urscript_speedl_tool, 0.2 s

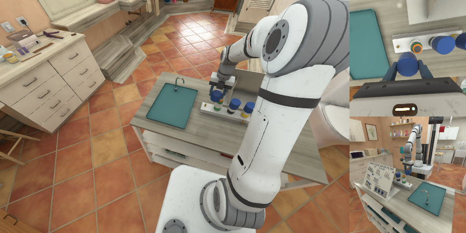R 232 515 518, -1 100 -1, 94 0 -35, 55. Camera 1551, 0 81 58, 100 0 0

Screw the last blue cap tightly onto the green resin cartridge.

speedl(in_tool([-0.001, 0.021, -0.006, -0.03, 0.01, -0.17]), a=5)
rq_move(139)
